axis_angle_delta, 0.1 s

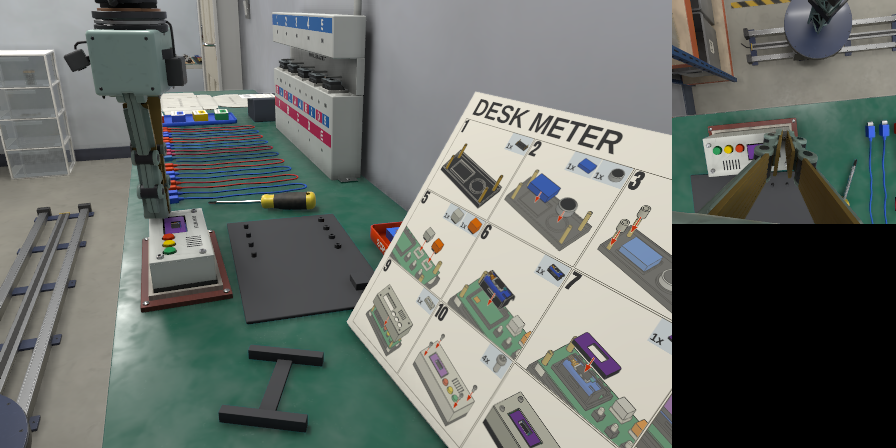R 625 276 79, 0 0 -100, -60 80 0, 8. Base. Camera 1214 -178 346, -48 79 -40, 85 52 1

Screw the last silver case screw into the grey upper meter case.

position: 0.0 0.0 0.0; gripper: 1.5
